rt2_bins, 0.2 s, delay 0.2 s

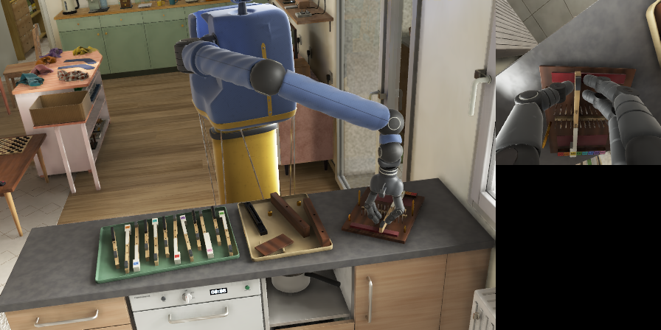R 797 268 79, -4 -4 -100, -70 -72 6, 16, tips 0 -20 176, 15 18 178, -15 18 178. Base. Camera 2220 -521 1131, -87 19 -45, 26 96 -8

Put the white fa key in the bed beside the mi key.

0 123 99 141 128 127 138 223 128 127 128 128 129 128 128 129 128 128 128 128
